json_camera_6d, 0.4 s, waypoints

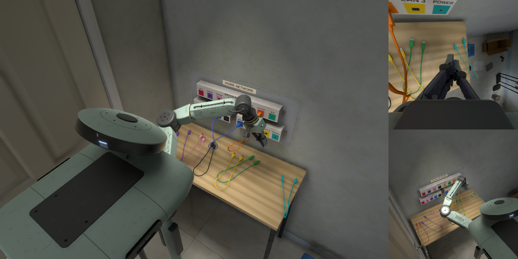R 344 63 1258, 51 70 49, 61 10 -78, 0. Base. Camera 1123, -6 -76 -65
{"arm": {"position": [0.344, 0.063, 1.258], "rotation": [0.600, -0.704, 0.380, 0.614, 0.102, -0.782], "gripper": 0.000}, "base": [0.000, 0.000, 0.000]}

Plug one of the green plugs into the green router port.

{"arm": {"position": [0.347, 0.165, 1.379], "rotation": [0.801, -0.542, 0.256, 0.553, 0.504, -0.664], "gripper": 0.000}, "base": [0.000, 0.000, 0.000]}
